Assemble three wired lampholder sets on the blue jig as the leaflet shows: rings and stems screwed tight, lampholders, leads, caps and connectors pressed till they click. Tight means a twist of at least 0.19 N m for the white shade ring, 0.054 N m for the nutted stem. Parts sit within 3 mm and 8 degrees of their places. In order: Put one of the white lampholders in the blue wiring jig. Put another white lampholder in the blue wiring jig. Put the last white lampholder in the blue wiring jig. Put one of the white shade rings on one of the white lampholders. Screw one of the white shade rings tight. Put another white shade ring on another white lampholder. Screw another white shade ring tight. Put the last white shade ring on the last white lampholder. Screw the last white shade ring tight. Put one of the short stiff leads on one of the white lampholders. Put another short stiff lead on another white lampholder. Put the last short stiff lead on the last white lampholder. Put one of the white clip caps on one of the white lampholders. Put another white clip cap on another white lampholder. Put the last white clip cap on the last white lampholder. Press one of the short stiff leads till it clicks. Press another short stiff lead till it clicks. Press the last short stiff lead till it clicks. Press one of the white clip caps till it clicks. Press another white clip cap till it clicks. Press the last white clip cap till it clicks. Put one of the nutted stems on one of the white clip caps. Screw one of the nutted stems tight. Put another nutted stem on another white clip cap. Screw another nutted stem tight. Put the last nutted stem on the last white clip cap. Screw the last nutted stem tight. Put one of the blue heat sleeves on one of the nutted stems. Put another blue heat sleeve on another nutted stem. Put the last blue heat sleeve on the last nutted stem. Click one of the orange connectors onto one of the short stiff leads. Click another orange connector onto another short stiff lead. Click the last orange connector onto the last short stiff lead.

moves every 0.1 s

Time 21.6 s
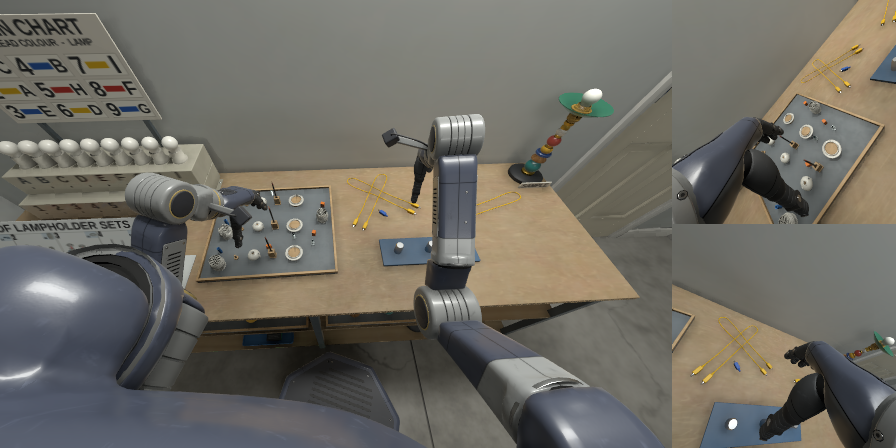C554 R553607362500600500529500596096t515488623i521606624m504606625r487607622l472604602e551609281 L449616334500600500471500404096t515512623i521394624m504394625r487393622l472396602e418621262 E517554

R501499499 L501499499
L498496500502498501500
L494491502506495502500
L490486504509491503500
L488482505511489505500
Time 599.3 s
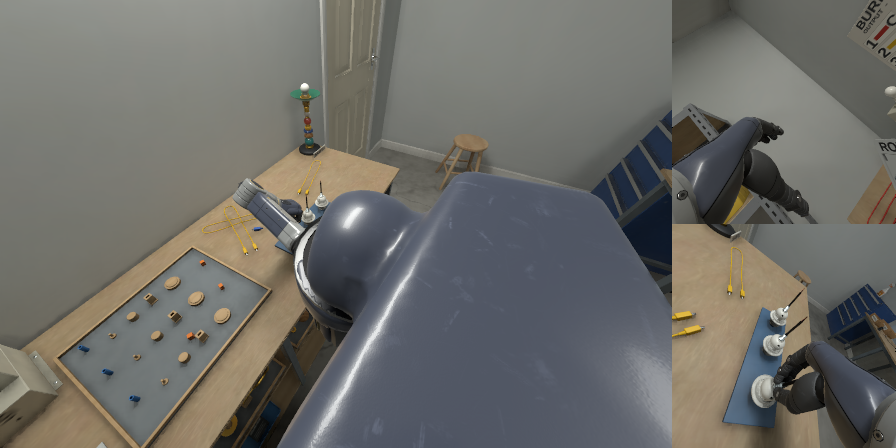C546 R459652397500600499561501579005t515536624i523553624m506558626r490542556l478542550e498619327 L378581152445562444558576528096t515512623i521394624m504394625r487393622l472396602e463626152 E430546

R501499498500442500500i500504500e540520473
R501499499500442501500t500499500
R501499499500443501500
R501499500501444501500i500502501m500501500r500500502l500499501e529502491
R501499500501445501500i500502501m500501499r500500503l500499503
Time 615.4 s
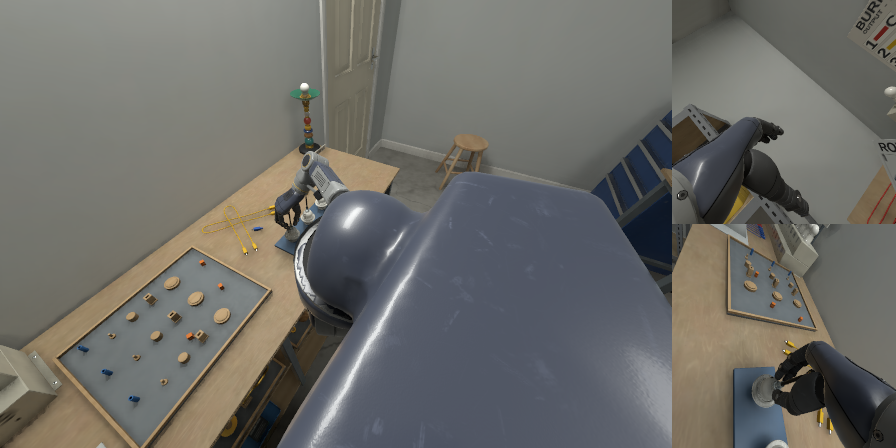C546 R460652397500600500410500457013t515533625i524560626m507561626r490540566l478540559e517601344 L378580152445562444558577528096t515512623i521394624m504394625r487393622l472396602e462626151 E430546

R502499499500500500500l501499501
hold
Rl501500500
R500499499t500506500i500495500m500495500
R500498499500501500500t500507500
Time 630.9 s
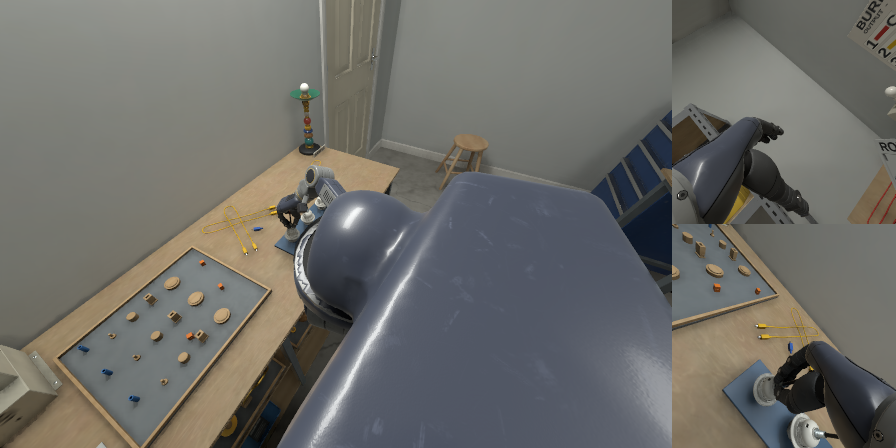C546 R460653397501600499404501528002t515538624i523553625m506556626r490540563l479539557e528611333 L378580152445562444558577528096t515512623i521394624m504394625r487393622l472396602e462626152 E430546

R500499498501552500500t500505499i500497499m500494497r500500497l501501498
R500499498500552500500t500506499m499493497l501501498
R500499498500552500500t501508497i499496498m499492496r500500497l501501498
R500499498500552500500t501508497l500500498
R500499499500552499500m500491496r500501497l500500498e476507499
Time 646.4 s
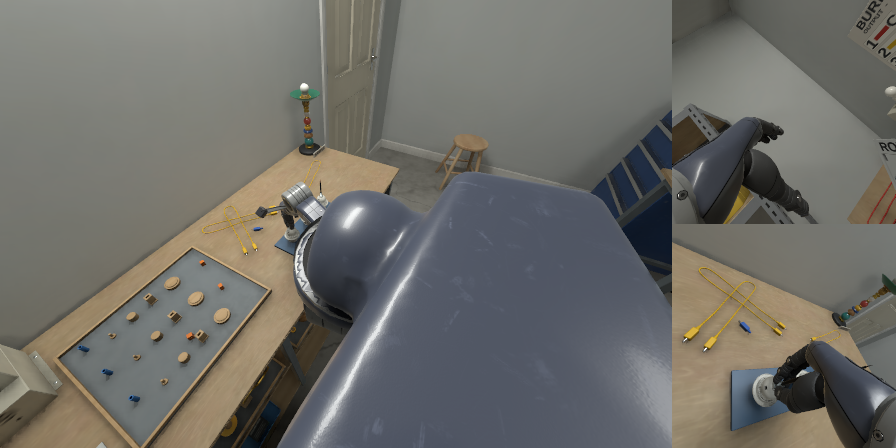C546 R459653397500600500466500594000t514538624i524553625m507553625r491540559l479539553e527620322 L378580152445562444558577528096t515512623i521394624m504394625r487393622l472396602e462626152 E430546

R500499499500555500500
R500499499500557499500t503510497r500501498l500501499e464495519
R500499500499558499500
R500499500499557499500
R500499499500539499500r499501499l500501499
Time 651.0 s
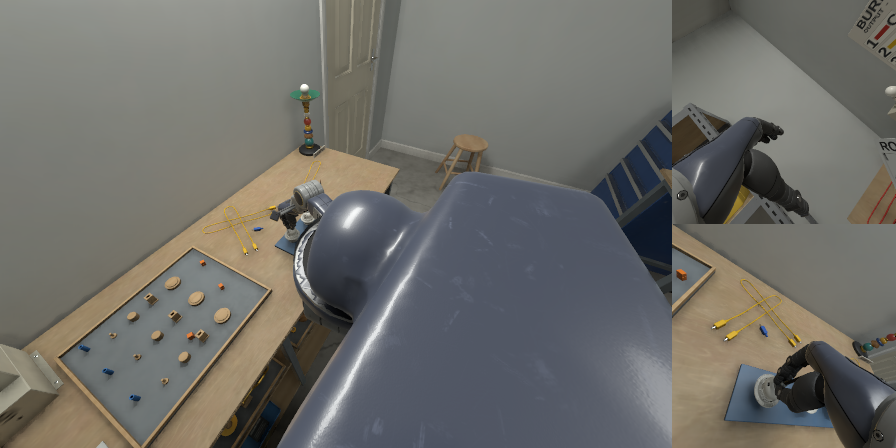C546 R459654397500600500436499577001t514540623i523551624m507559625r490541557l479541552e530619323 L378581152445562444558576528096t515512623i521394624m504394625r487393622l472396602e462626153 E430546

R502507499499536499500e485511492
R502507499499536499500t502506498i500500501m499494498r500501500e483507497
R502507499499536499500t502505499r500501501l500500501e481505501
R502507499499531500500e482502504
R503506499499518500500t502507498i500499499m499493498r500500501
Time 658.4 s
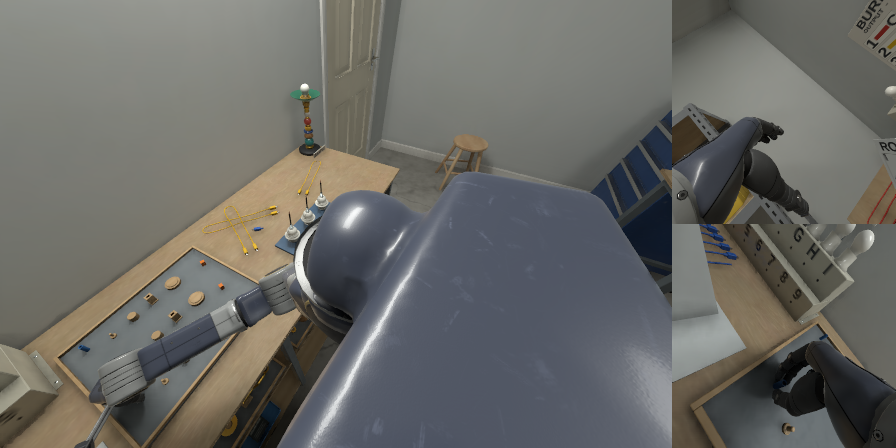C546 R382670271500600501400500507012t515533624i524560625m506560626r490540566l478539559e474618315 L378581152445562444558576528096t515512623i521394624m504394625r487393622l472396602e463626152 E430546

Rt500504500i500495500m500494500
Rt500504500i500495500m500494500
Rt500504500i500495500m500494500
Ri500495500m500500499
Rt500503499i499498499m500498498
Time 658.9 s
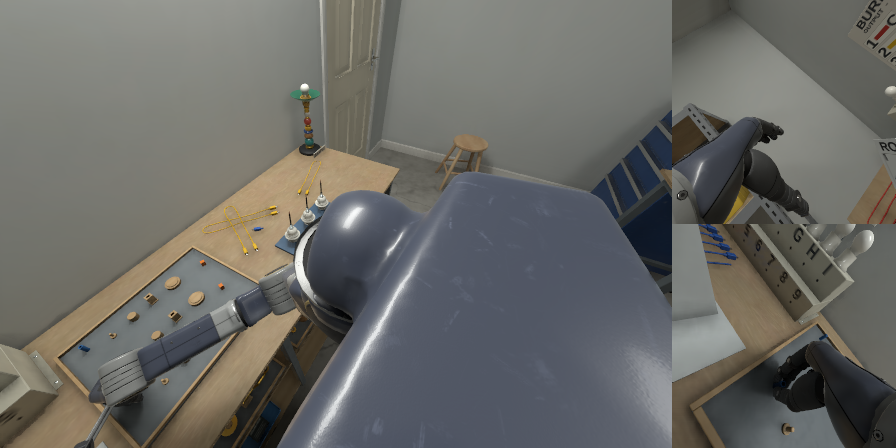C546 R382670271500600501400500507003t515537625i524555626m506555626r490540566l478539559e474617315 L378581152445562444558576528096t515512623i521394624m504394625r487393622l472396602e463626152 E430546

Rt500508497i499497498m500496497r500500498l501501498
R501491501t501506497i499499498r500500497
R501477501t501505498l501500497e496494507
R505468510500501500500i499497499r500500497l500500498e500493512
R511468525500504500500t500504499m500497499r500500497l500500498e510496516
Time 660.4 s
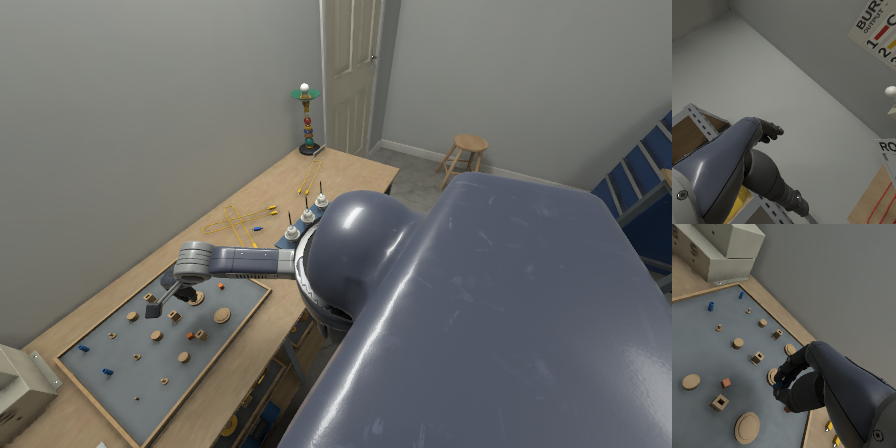C546 R404648327498600501406498535002t516538624i523556626m506554625r490542558l478541552e503617330 L378581152445562444558576528096t515512623i521394624m504394625r487393622l472396602e462626152 E430546

R521491549500507500500e519496506
R522491549500508500500e518495506
R523490548500508500500e517494506
R524490547501508500500e516493506
R525490547501508500500
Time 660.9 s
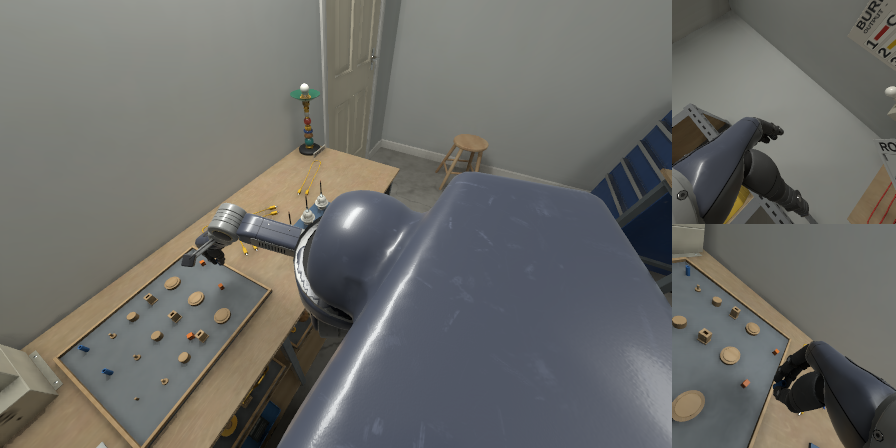C546 R415643353498600501412498548002t516538624i523556626m506554625r490542558l478541553e513615333 L378581152445562444558577528096t515512623i521394624m504394625r487393622l472396602e463626152 E430546

R526490546500507500500
R527490545500507500500
R527490545501508500500e513491507
R528490544501508500500e513490507
R530489543500508500500e512491506
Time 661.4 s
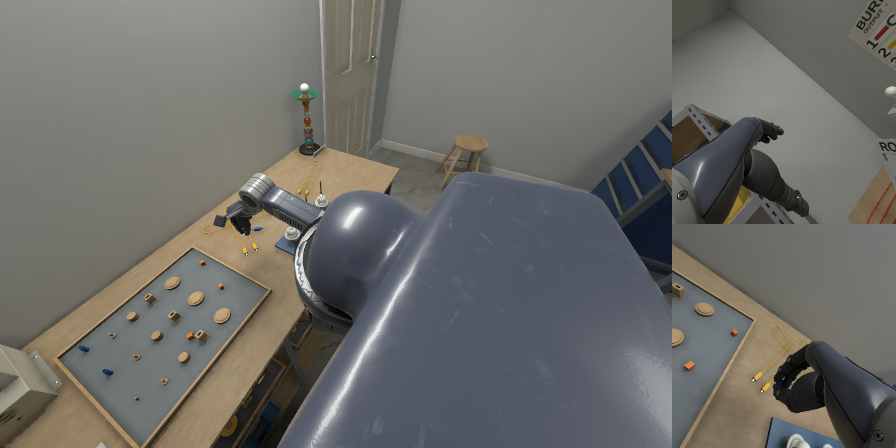C546 R430638378498600502420498560002t516538624i523556626m506554625r490542558l478541553e521611336 L378581152445562444558577528096t515512623i521394624m504394625r487393622l472396602e462626152 E430546

R531489542500508500500t499505498e511491506
R532490542501509500500e511490506
R533489541501509500500e511489506
R534489540501508500500
R535489540500508501500
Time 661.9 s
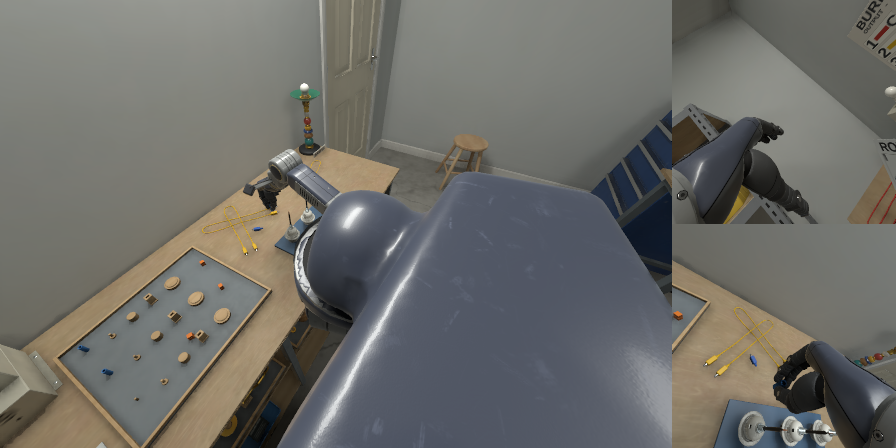C546 R447632402499600503431497572002t515538624i523556626m506554625r490542558l478541553e527605339 L378580152445562444558577528096t515512623i521394624m504394625r487393622l472396602e462626152 E430546

R535490539500508501500
R536490538501508500500e508487507
R536489538501509500500i500496498e507485509
R536488538501509500500e505484509
R536489537501508500500
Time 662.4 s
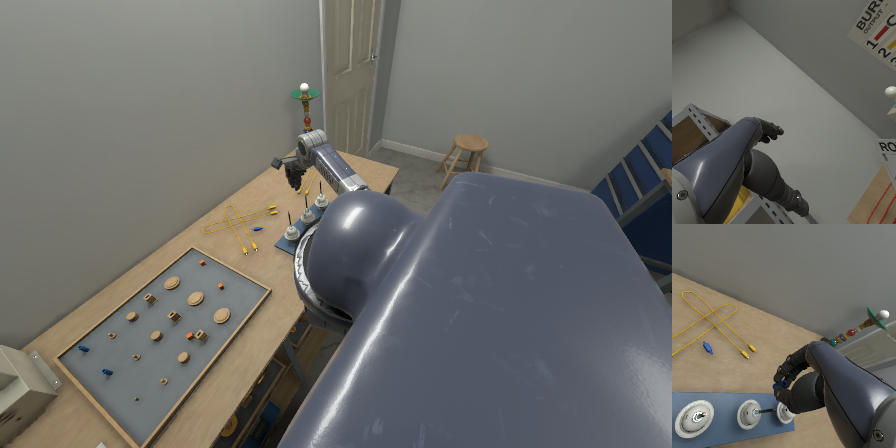C546 R466627423498600503443497582002t515538624i524555625m506554625r490542558l478541553e530598343 L378580152445562444558577528096t515512623i521394624m504394625r487393622l472396602e462626152 E430546

R536489537501508500500t500506498i499497499
R536489537501509500500t501507498m500497499r500501499l501500499
R534490535501508500500
R529494530501507500500i499496499r499501498
R521502521501505500500m500496498l500501499
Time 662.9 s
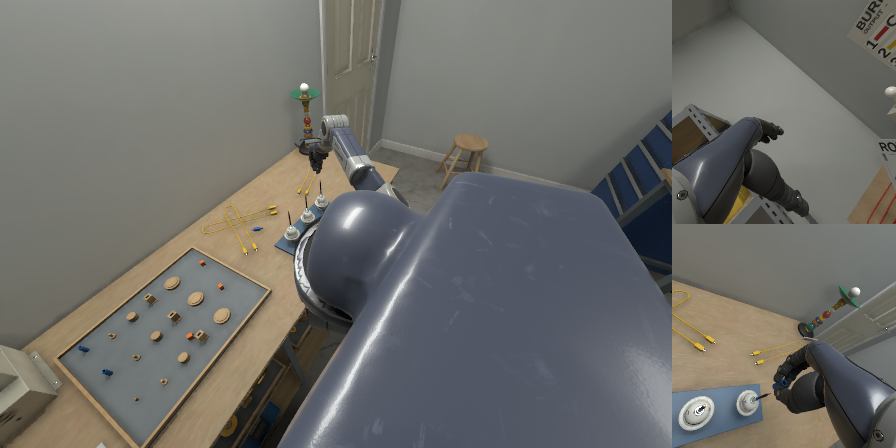C546 R483623443498600504455496589001t515538624i524555625m506554626r490543557l479541552e529589348 L378580152445562444558577528096t515512623i521394624m504394625r487393622l472396602e462626152 E430546

R511512511
R504514503501501500500
Rt500504499i499497499m500498499
R501501499r500500501l500499501
Re502497501
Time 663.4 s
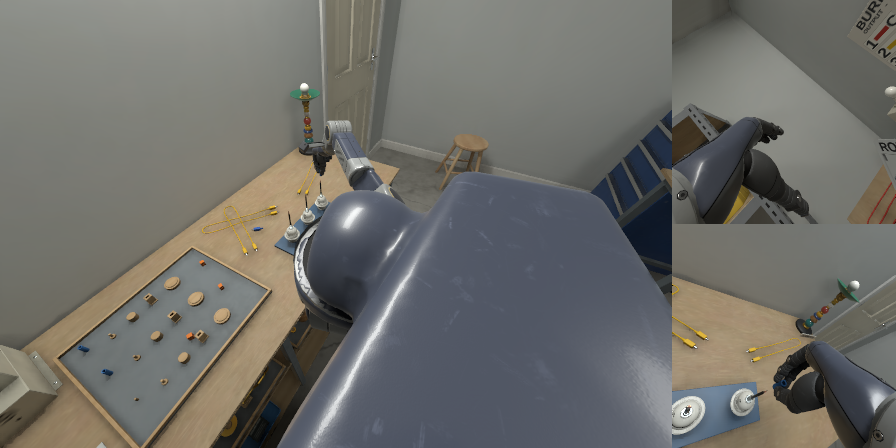C546 R485628445498600504456495590002t515538624i524555625m506554625r490543557l478542552e527590348 L378581152445562444558577528096t515512623i521394624m504394625r487393622l472396602e462626152 E430546

Rt501505499r500500502
hold
hold
hold
hold
R500498497
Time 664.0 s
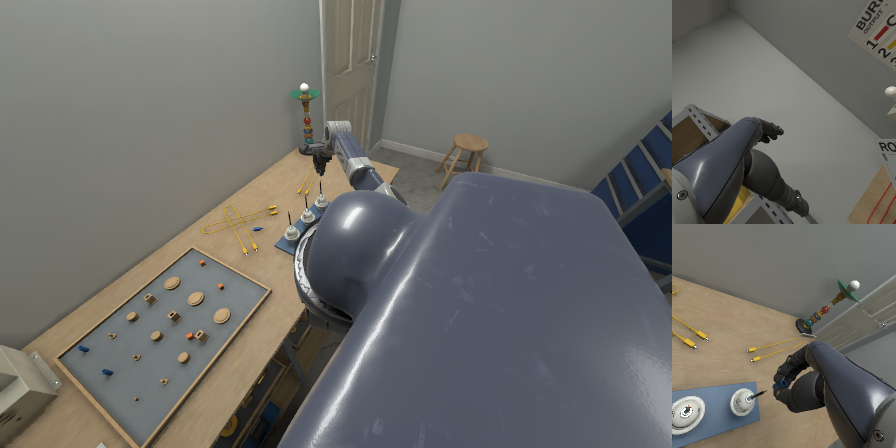C546 R485628445498600505456495590002t515538624i524555625m506554625r490543558l478541552e528589349 L378581152445562444558577528096t515512623i521394624m504394625r487393622l472396602e462626152 E430546

R500498496
hold
R501499499499500500500
hold
R500499499
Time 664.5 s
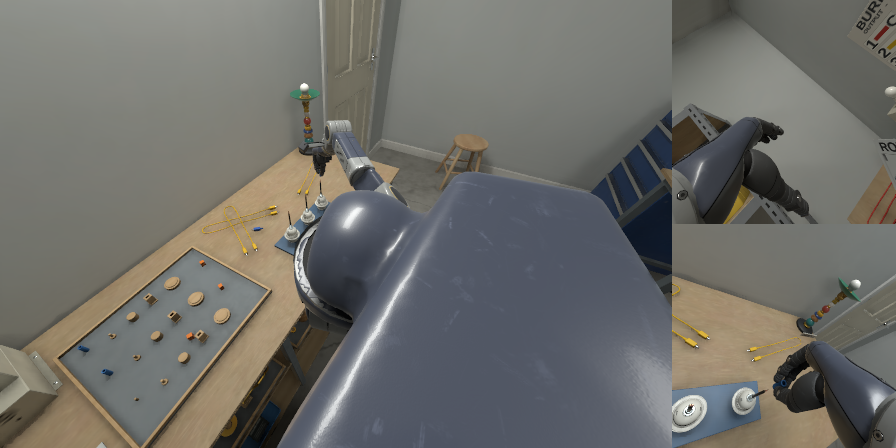C546 R485628444499600503457496590002t515538624i524555625m506554625r490543558l478541552e528589349 L378581152445562444558577528096t515512623i521394624m504394625r487393622l472396602e462626152 E430546

R499502496498500500500
R498506493496500500500
R499510494496500500500
R500513497
R500514498
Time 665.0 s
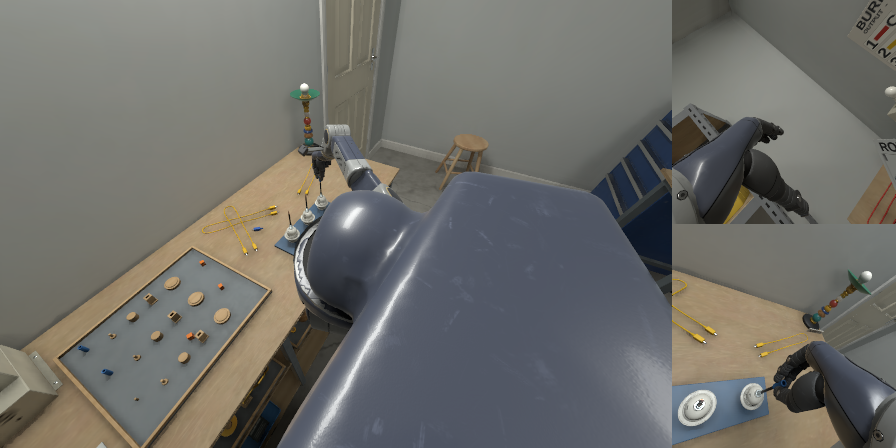C546 R484633442499600498456501590002t515538624i524555625m506554625r490543558l478541552e527590349 L378581152445562444558577528096t515512623i521394624m504394625r487393622l472396602e462626152 E430546

R501514499
R502518499
R501522499
R501523499
R501520499
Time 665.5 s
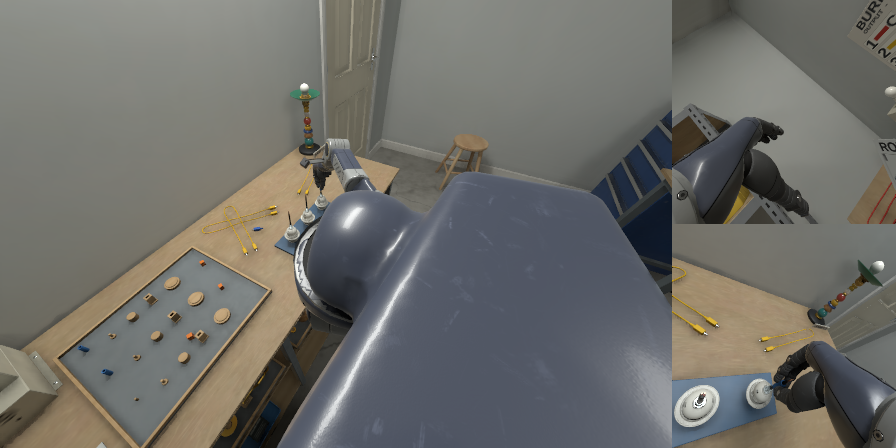C546 R484645442499600498456501590002t515538624i524555625m506554625r490543558l478541552e524593347 L378581152445562444558577528096t515512623i521394624m504394625r487393622l472396602e462626152 E430546

R501512499
R501504499
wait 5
R501498499
hold
hold
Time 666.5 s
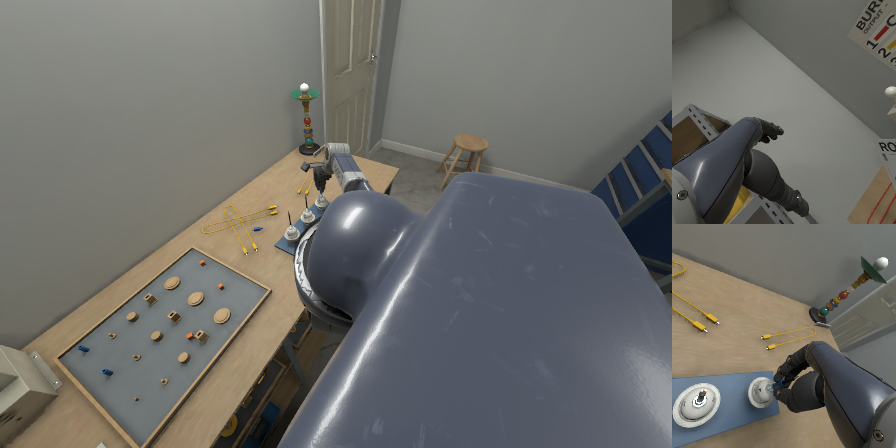C546 R485647442499600499456501590002t515538624i524555625m506554625r490543558l478541552e523594347 L378581152445562444558577528096t515512623i521394624m504394625r487393622l472396602e462626152 E430546

Rt500504499m500499500l501500501
Rt500501500i500499500
Rt500499500i500501500m500501500l500500499
Rt500498500i500502500m500502500l500500499
Rt500497500i500503500m500503500
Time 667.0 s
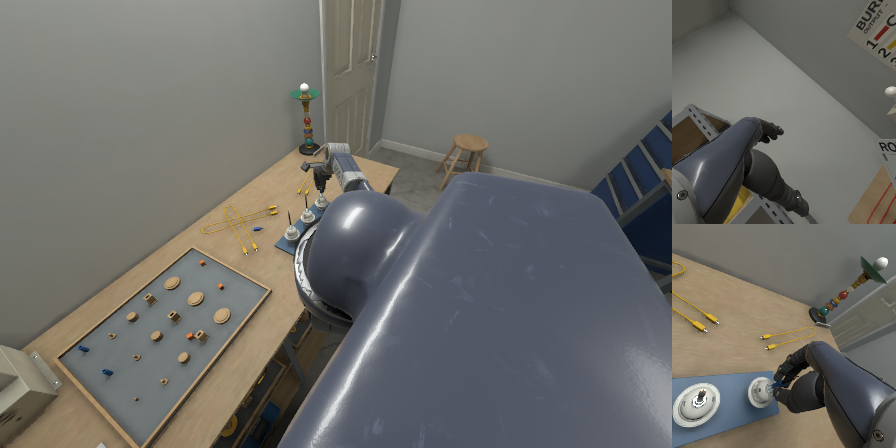C546 R485647443499600499457501590005t515536624i524557626m506556626r490543558l478541552e523594347 L378581152445562444558577528096t515512623i521394624m504394625r487393622l472396602e462626152 E430546

Rt500496500i500504500m500504500
Rt500493500i500508500m500509500r500500502l500499503
Rt500494500
Ri500504500r501497504
Rr500498504l501500502
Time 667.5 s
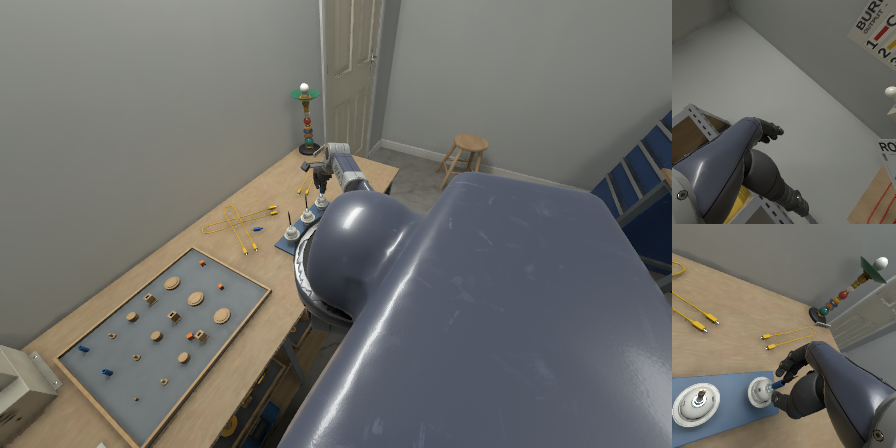C546 R485647443499600499457501590021t515529624i524565626m506565626r490541562l478540555e523594347 L378581152445562444558577528096t515512623i521394624m504394625r487393622l472396602e462626152 E430546

Rr500499502
Rr500500502l500500502
Rr500500502l500500502
hold
Rr500500502l500500502
hold
R500496499l501500501
R500484499l501499501
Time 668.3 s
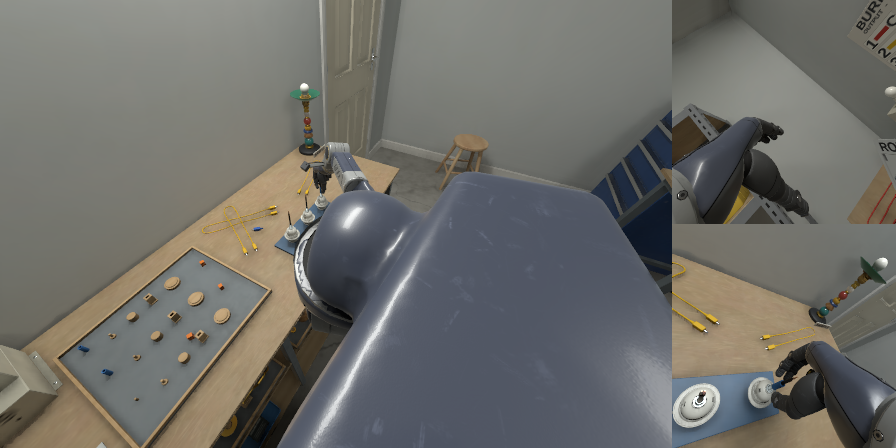C546 R484646442499600498456501590022t515529624i524565626m506565626r490540566l478540559e523594347 L378581152445562444558577528096t515512623i521394624m504394625r487393622l472396602e462626152 E430546

R501469499
R500457497e511486505
R496451493500498500500e511484505
R485461481500495500500e509494500
R474478469500493500500e508506494
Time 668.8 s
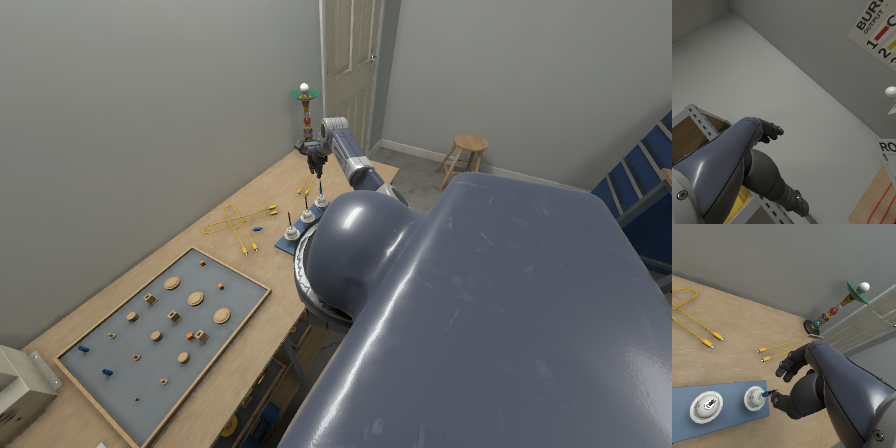C546 R480625437499600499452500588022t515529624i524565626m506565626r490540566l479539560e528589348 L378580152445562444558577528096t515512623i521394624m504394625r487393622l472396602e462626152 E430546

R467496462500491500500e505514492
R465506460500490500500
R464510459499490500500
R465510459499490500500
R465510459500490500500e497515491
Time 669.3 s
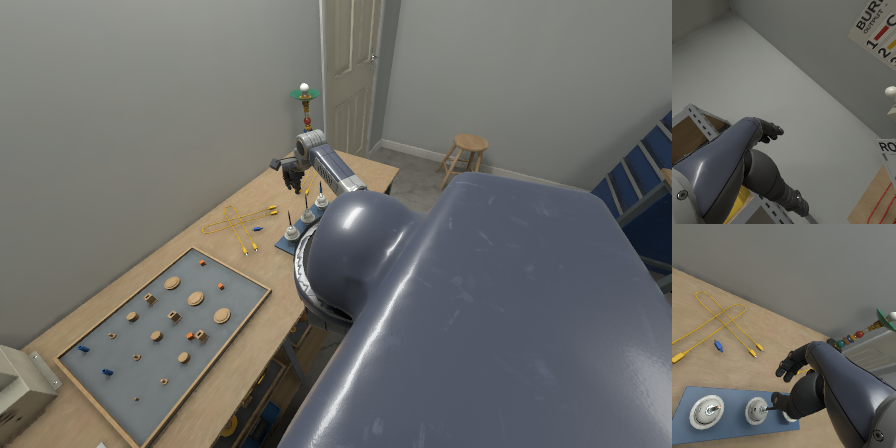C546 R461629416500600499437500578022t515529624i524565626m506565626r490540566l479539560e530599343 L378580152445562444558577528096t515512623i521394624m504394625r487393622l472396602e462626152 E430546

R465511459500490500500e496513492
R465510459499490501500e494512493
R465510459499490501500e492512494
R465510459500490500500e490511495
R465510459500490500500e489510496
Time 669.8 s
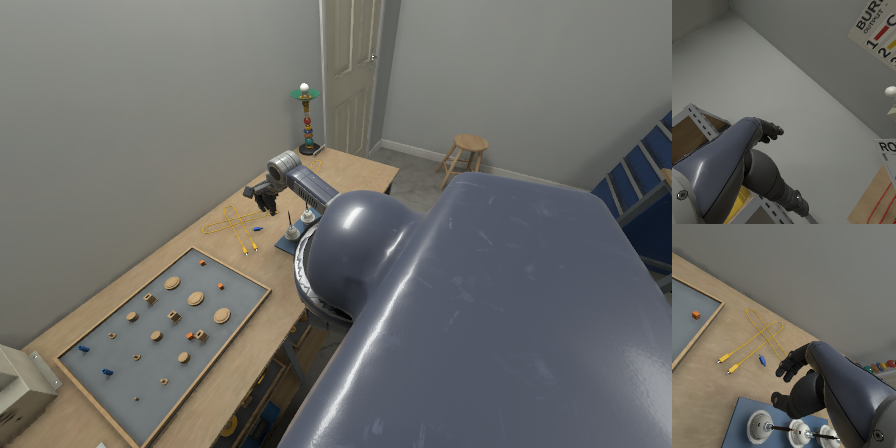C546 R442635393500600499424500565022t515529624i524565626m506565626r490540566l479539560e526606339 L378580152445562444558577528096t515512623i521394624m504394625r487393622l472396602e462626152 E430546

R465510459500490500500e487509496
R466510459500490500500e486508497
R466509459500490500500e485507498
R467510459500490500500e484506498
R467510459500490500500e483505498
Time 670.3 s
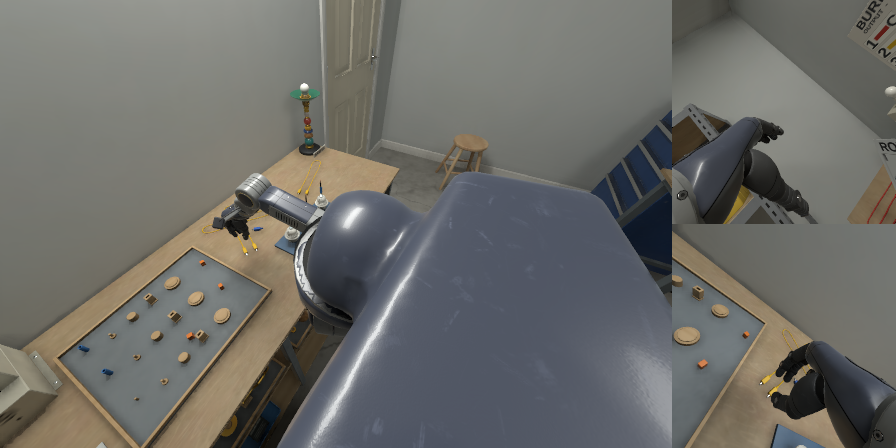C546 R423641371500600499413501549022t515529624i524565626m506565626r490540566l479539560e519610337 L378581152445562444558577528096t515512623i521394624m504394625r487393622l472396602e462626152 E430546

R467510459500490501500e481505499
R467510458500490501500e480504499
R467510458500490500500e478502500
R467510458500490500500e476501499
R468510458500490501500e475501499
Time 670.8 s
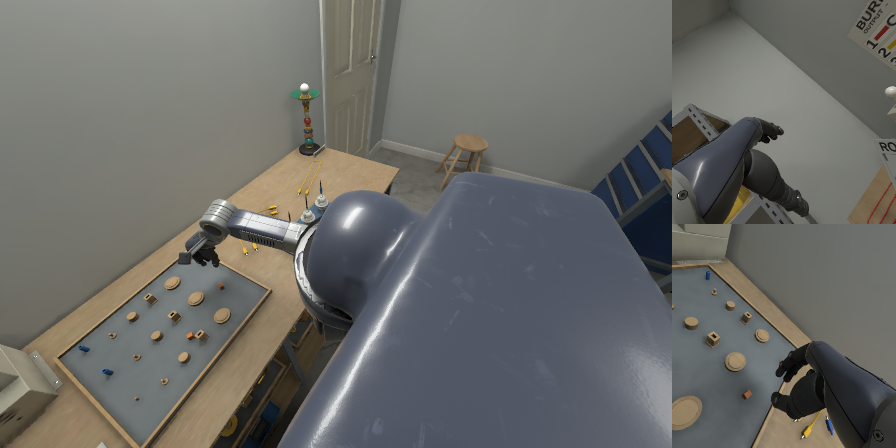C546 R405647349500600499405500532022t515529624i524565626m506565626r490540566l479539560e508612337 L378581152445562444558577528096t515512623i521394624m504394625r487393622l472396602e463626152 E430546

R468510458500490501500
R468510458500490500500
R468509457500491500500
R469509458500491501500
R469510458500490501500e468494495
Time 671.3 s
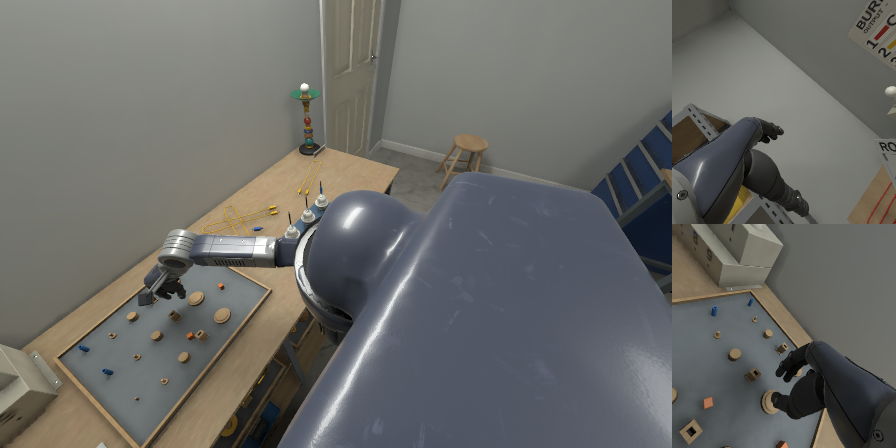C546 R388652325500600499401501514022t515529624i524565626m506565626r490540566l479539560e492611334 L378581152445562444558576528096t515512623i521394624m504394625r487393622l472396602e463626152 E430546

R469510458500490500500e466492495
R469510457500490500500e465493491
R469510457500490501500e465493487
R468509458500491501500e464491485
R469509458500491501500e463491481
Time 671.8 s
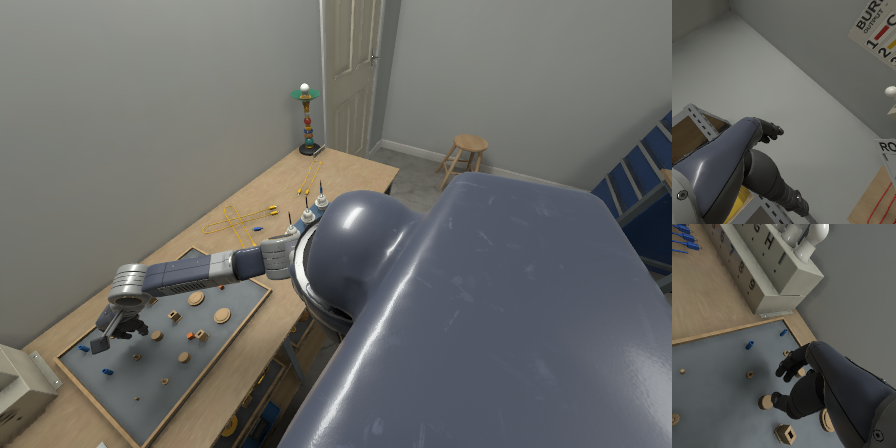C546 R370658302501600500400501495022t515529624i524565626m506565626r490540566l479539560e473607329 L378581152445562444558576528096t515512623i521394624m504394625r487393622l472396602e463626152 E430546

R470509459500491501500e464490478
R472509461500491501500
R477507469500492501500
R483504477500495501500
R491502488500497501500
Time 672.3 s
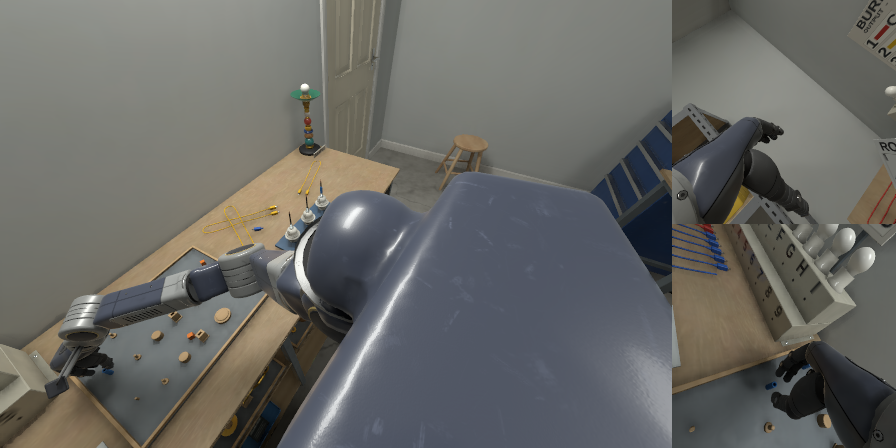C546 R358663284501600500402501481022t515529624i524565626m506565626r490540566l479539560e457602317 L379581152445562444558576528096t515512623i521394624m504394625r487393622l472396602e463626152 E430546

R498500497500499501500
hold
hold
hold
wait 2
R501500502
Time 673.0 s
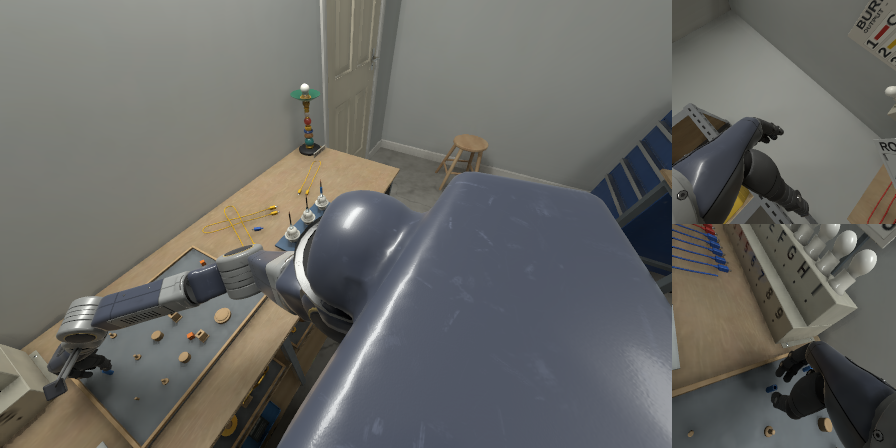C546 R357663284500600500402500481022t515529624i524565626m506565626r490540566l479539560e456602316 L379581152445562444558576528096t515512623i521394624m504394625r487393622l472396602e463626152 E430546

hold
hold
hold
R501507499
R501515499
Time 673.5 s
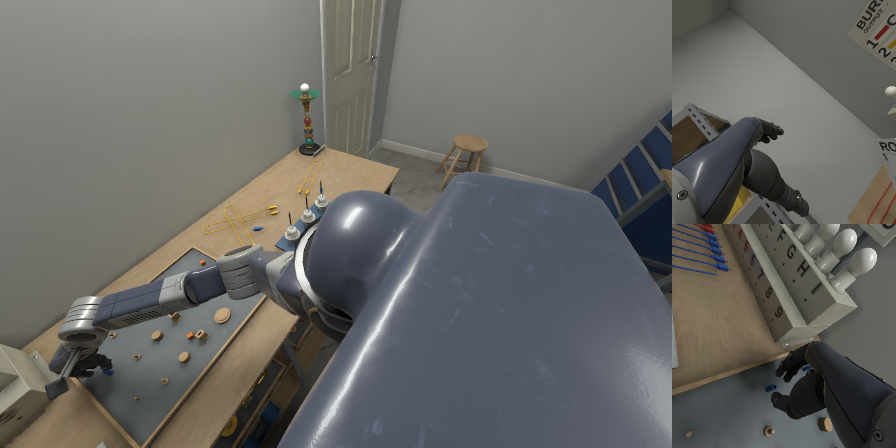C546 R357664285500600500402500481022t515529624i524565626m506565626r490540566l479539560e456602315 L378581152445562444558576528096t515512623i521394624m504394625r487393622l472396602e463626152 E430546

R502517500
R502514500
R501508500
R501502500
hold
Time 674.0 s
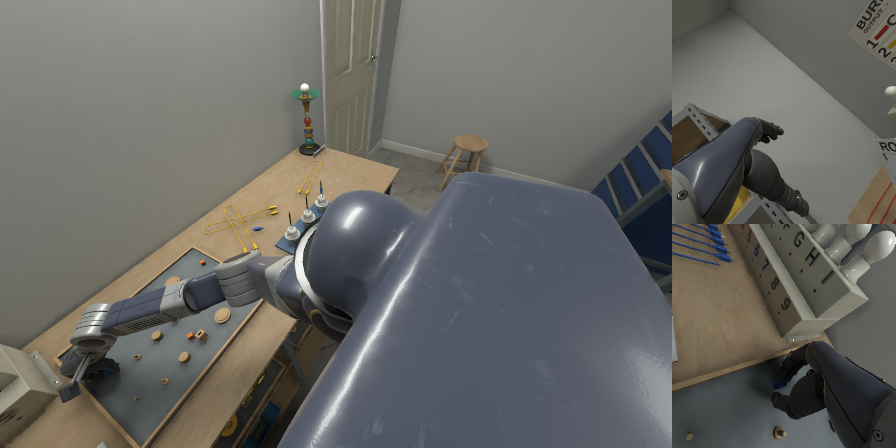C546 R357670284500600500402500481022t515529624i524565626m506565626r490540566l479539560e456604313 L379581152445562444558576528096t515512623i521394624m504394625r487393622l472396602e463626152 E430546

hold
Rt500505500i500495500m500495500
Ri500494500m500494500
Rt500505500i500494500m500494500
Rt500505500i500493500m500493500
Rt500505500i500494500m500494500
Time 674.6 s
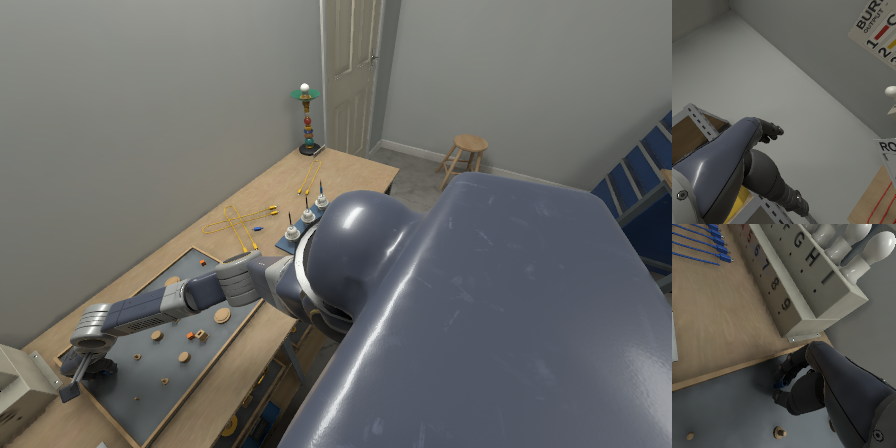C546 R357670285500600500402500481009t515534625i524558626m506558626r490540566l479539560e456604313 L378581152445562444558576528096t515512623i521394624m504394625r487393622l472396602e463626152 E430546

Rt500505500i500493499m500493499
Rt500505500i499494499m500499499
Rt500504499i499498499m500496498
Rt500508497i499497499m500495497r500500497l500500498
Rt500506497i499498499
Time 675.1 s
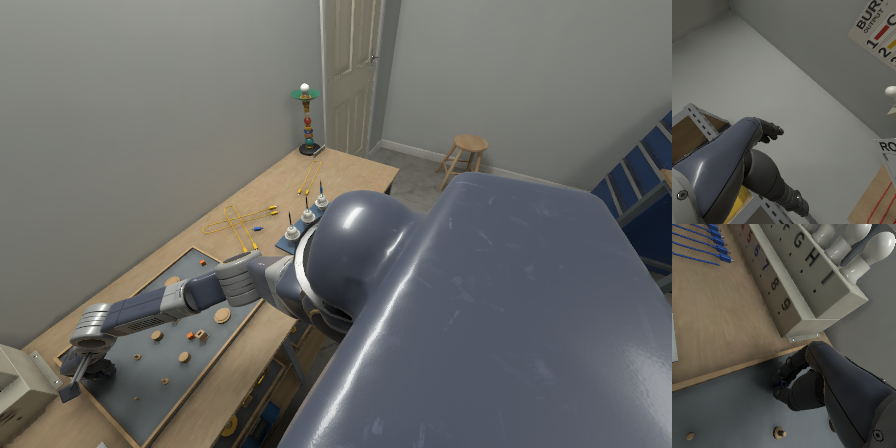C546 R357670285500600500402500481002t515537625i524553626m506556626r490540566l479539559e456604313 L379581152445562444558576528096t515512623i521394624m504394625r487393622l472396602e463626152 E430546

R501497500r500500497l501500497
R502484501r500500497
R504470503r500500497l501501498e502493514
R512466514500502500500r500500497l500500498e511495523
R522470526500504500500e521500528
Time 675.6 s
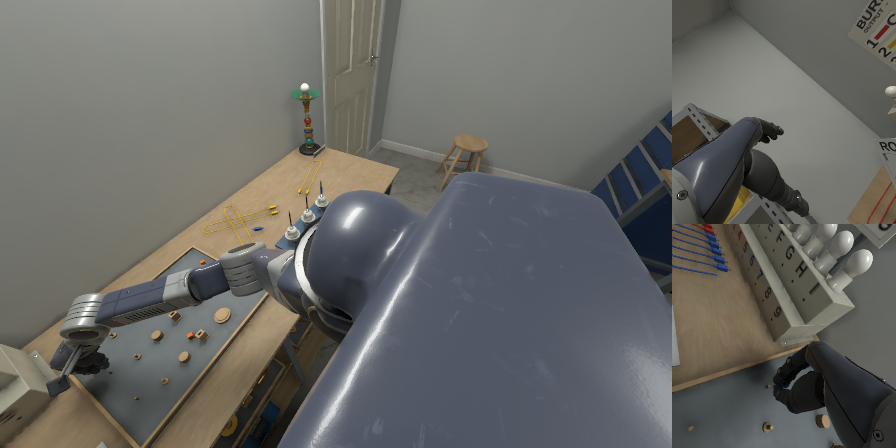C546 R359660287500600500402500482002t515537624i524553626m507555626r490540561l479540555e458602319 L379581152445562444558576528096t515512623i521394624m504394625r487393622l472396602e463626152 E430546

R529478536500506500500t501507498r500501498l500500498e530505528
R532485541499507500500t501508498i499497499r500501498e535508525
R534489542499507500500m499495498r500501498l500501498e536509521
R534490542500506500500r500501498e536508518
R533490541500506500500l500501498e535507515
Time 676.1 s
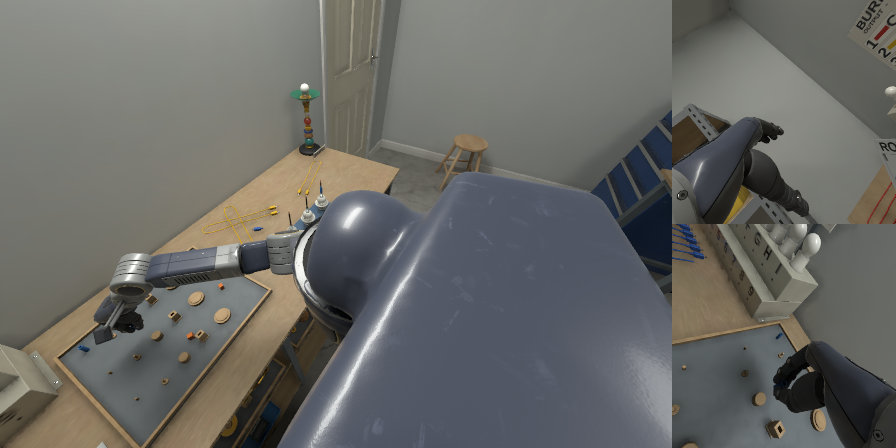C546 R375652308499600500400499494001t516538624i523553626m506555626r490541558l478540553e477606332 L378581152445562444558577528096t515512623i521394624m504394625r487393622l472396602e463626152 E430546

R533490541500507500500r499501498e534506513
R534489542500507499500
R534489542500506499500
R533489541500506500500
R533489540500507500500e531500505
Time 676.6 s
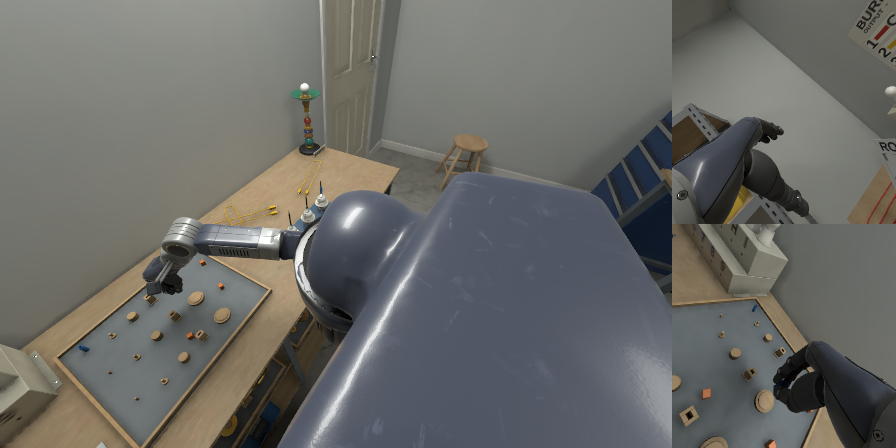C546 R393646331498600500400498506001t516538624i523553626m506555626r490542556l478541551e496609337 L378580152445562444558576528096t515512623i521394624m504394625r487393622l472396602e462626152 E430546

R534489540500507500500t499506498m500496498r500501500l500501500e530498505
R534489540500506500500t499505498e529499504
R535490540500506500500i500497499r500500501l501500501e527499502
R534489540500507500500i500498499e525497501
R534488540500507500500m500497499r500500501e523496501
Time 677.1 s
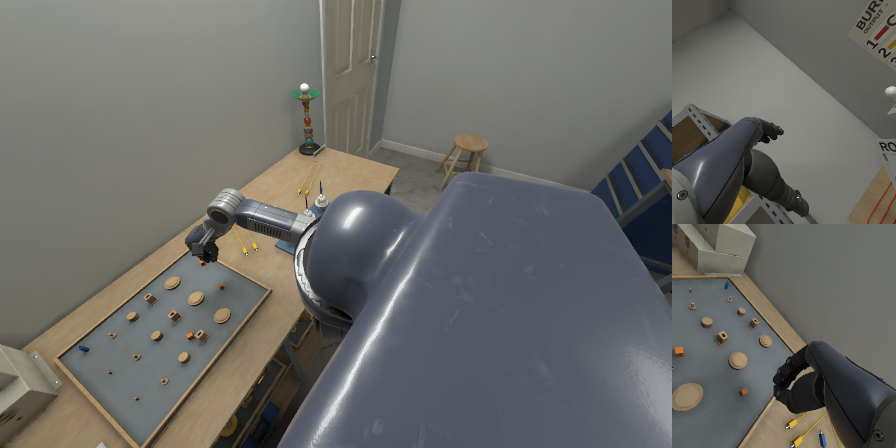C546 R411640354497600500402497519001t515537624i524553625m506555626r490542557l478541552e512609339 L378581152445562444558577528096t515512623i521394624m504394625r487393622l472396602e463626152 E430546

R535488539500506500500e522496501
R536489539500506500500e521495501
R536489538500507500500e520495500
R536489538501507500500e518494501
R536489538501507500500e516493502
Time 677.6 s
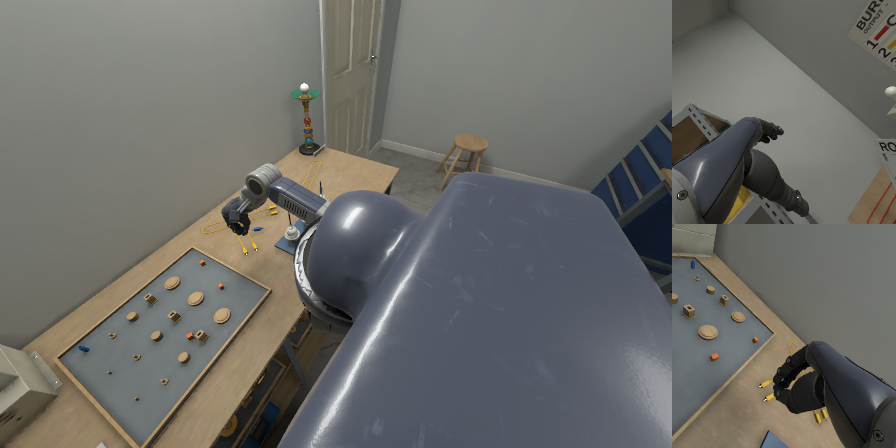C546 R429634375497600501405497531001t515538624i524553625m506555626r490542558l479541552e524606339 L378580152445562444558577528096t515512623i521394624m504394625r487393622l472396602e462626152 E430546

R536489538500507500500e515492502
R536489538500507500500e513491502
R536488538500506500500e512490503
R536488537500506500500e511489504
R537488537501507500500e510489504
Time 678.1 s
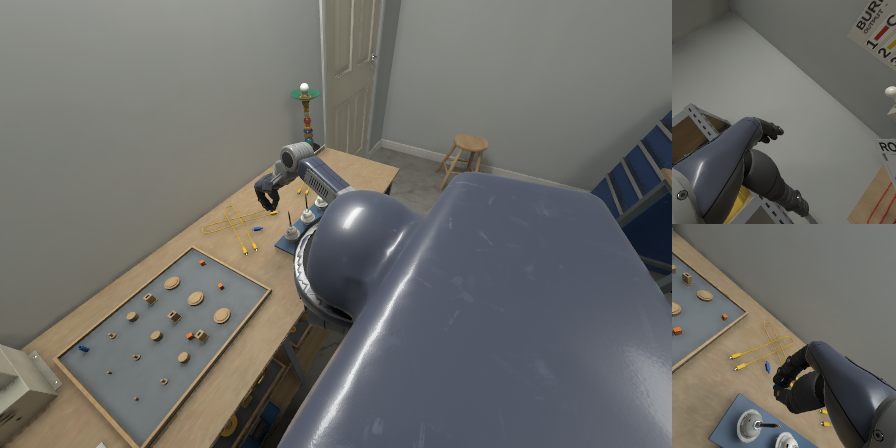C546 R449628397497600501410497543001t515538624i524553625m506555626r490542558l479541552e531601340 L378580152445562444558577528096t515512623i521394624m504394625r487393622l472396602e462626152 E430546

R537488537501507500500e508488505
R537489537500507500500e507486506
R535490535500507500500e505486507
R532492532501506500500e503488506
R526497526501505500500t501506498m500495497e501491505
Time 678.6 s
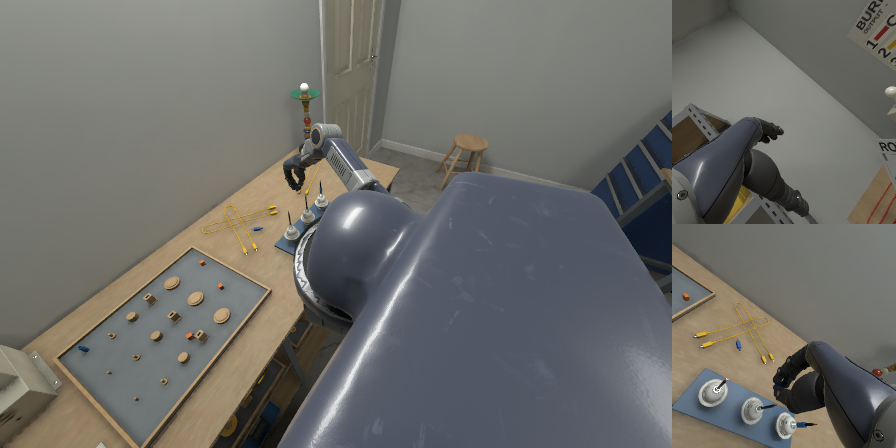C546 R467623417497600502416496554001t515538624i524553625m506555626r490542558l479541552e534595343 L378580152445562444558577528096t515512623i521394624m504394625r487393622l472396602e462626152 E430546

R516507516m500495498
R507515506t501505499m500496498
R502511501t500505499l500500501
R501503499r500500501
hold
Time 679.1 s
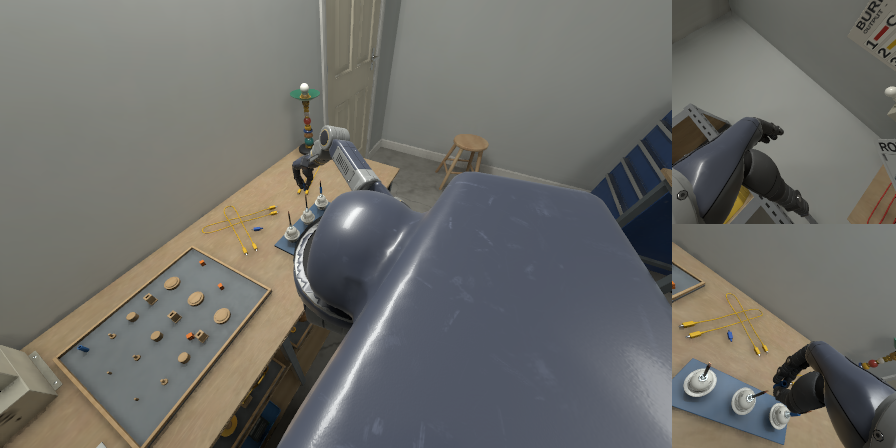C546 R472628422497600502417496556002t515537624i524553625m506555626r490542558l478541553e534595343 L378580152445562444558577528096t515512623i521394624m504394625r487393622l472396602e462626152 E430546

hold
hold
hold
R500499498
hold
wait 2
